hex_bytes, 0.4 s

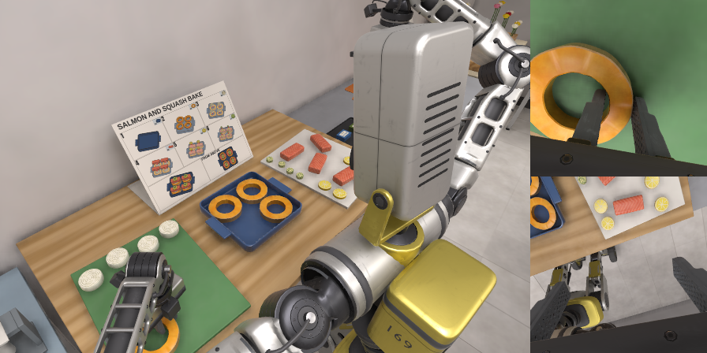R 303 331 789, 0 100 0, 77 0 64, 110. L -205 727 332, 0 100 0, 50 0 86, 29. Base. Camera 755, 2 65 76, 100 -3 0

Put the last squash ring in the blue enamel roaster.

8008008008008008000008048057AC7FE7F980BE4E800800800
